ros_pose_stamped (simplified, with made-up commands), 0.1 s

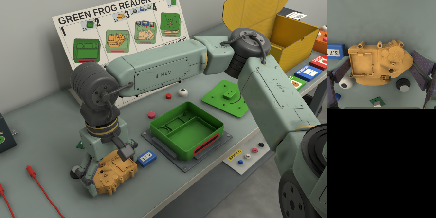R 574 215 22, 0 0 -100, -18 98 0, 108. Camera 162 342 555, 64 -42 -64, -56 -83 -1
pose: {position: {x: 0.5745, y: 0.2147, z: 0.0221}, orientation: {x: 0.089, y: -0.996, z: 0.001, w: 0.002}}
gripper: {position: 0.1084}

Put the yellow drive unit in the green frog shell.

pose: {position: {x: 0.5744, y: 0.2147, z: 0.0267}, orientation: {x: 0.087, y: -0.996, z: 0.001, w: 0.002}}
gripper: {position: 0.0979}
